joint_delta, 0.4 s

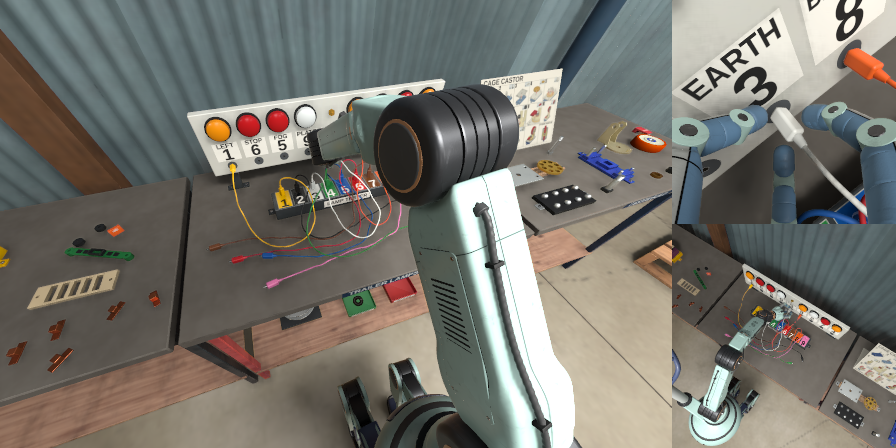R joints -6 28 87 91 -24 66, 722 -22 127, 78 -31 -55, -63 -41 -66, 31, tips 0 -23 147, 21 12 147, -21 12 147. Torso joints 160. Base. Head -18 50. Camera 54 186 567, 61 -20 -76, -31 -95 0

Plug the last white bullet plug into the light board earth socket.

R536392621480592485502t500500500i500500500m498502500 E500500
